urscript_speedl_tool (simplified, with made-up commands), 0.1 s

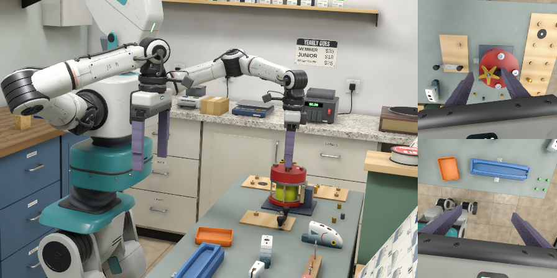R -119 383 1358, 0 100 0, -33 0 -94, 128. L 280 490 1806, 0 100 0, 12 0 99, 71. Base. Camera 654, 1 23 97, 100 -5 0

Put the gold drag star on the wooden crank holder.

right: speedl(in_tool([0.000, 0.000, 0.000, 0.00, 0.00, 0.00]), a=5)
right: rq_move(0)
left: speedl(in_tool([0.007, 0.003, 0.008, -0.02, 0.00, 2.06]), a=5)
left: rq_move(114)
set_base([0.000, 0.000, 0.00])
